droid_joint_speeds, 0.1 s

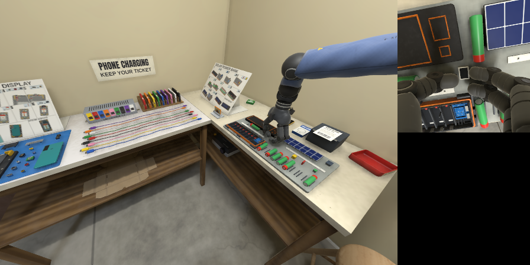R joints 120 24 -121 98 -70 25 -58, 791 -110 22, -1 -1 -100, -78 -62 2, 15, tips 0 -19 158, 15 17 160, -15 18 160. Torso joints 444. Camera 137 29 475, 74 31 -60, 38 -92 0

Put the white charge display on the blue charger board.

[-0.01, 0.01, 0.00, 0.01, 0.01, -0.02, 0.01, 0.90, 0.000, 0.000, 0.000, 0.000, 0.000, 0.000, 0.000, 0.000, 0.000, 0.000]
